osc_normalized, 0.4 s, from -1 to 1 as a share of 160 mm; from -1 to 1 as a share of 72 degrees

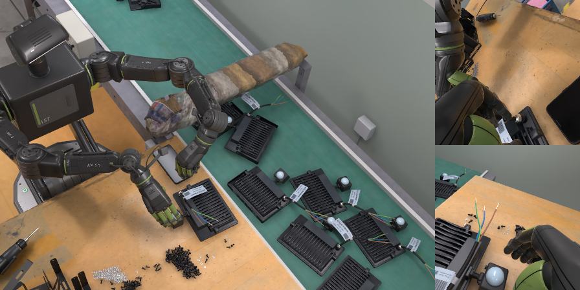R 652 138 827, 17 32 -93, 98 -13 13, 64, tips 15 7 125, 21 86 126, 4 86 125, -12 88 122, -27 89 109. L 574 256 848, 18 -1 -98, 8 100 1, 18, tips 15 -24 124, 15 -69 126, 7 -44 74, -10 -40 66, -21 -39 60. Camera 1385 -316 2331, -46 39 -80, 58 81 6

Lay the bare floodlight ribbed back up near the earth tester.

[0.003, 0.001, -0.001, 0.000, 0.000, 0.000, -0.34, 0.000, 0.000, 0.000, 0.000, 0.000, 0.000, 0.000, 0.000, 0.000, 0.000, 0.000, 0.000, 0.000, 0.000, 0.000, -0.002, -0.032, -0.080, 0.001, 0.004, -0.003, 0.63, 0.000, 0.000, 0.000, 0.000, 0.000, 0.000, 0.000, 0.000, 0.000, 0.000, 0.000, 0.000, 0.000, 0.000, 0.000]
